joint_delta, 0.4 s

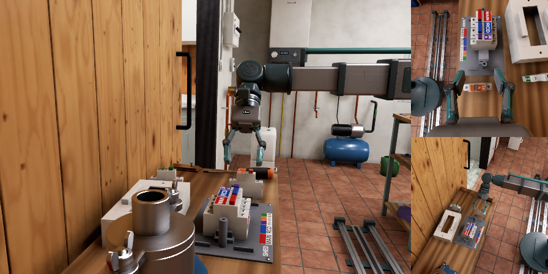R joints -4 89 92 92 38 -88 91, 688 185 103, -2 62 -79, 100 3 0, 60. Torso joints 602. Camera 629 918 309, 19 -96 -21, -98 -20 2

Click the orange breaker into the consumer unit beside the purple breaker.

R534502497497489475471500
